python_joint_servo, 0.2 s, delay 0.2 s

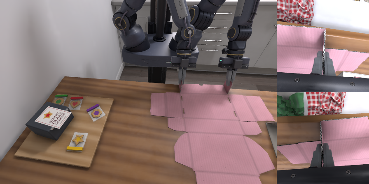R joints -73 55 -21 111 -46 23 98, 367 108 52, 47 0 -88, 0 100 0, 2. L joints 17 14 -14 137 -18 -6 -16, 367 333 52, 47 1 -88, 0 100 0, 2. Torso joints 507. Base. Camera 931 -27 563, -68 -10 -72, -9 99 -4
right.servo_j([-1.272, 0.967, -0.373, 1.942, -0.795, 0.407, 1.717])
right.gripper.move(0.002)
left.servo_j([0.300, 0.252, -0.252, 2.395, -0.323, -0.104, -0.281])
left.gripper.move(0.002)
torso.move(0.507)
base.move(0.000, 0.000, 0.000)

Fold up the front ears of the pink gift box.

right.servo_j([-1.274, 0.965, -0.373, 1.944, -0.794, 0.407, 1.719])
right.gripper.move(0.000)
left.servo_j([0.298, 0.249, -0.255, 2.400, -0.322, -0.106, -0.283])
left.gripper.move(0.000)
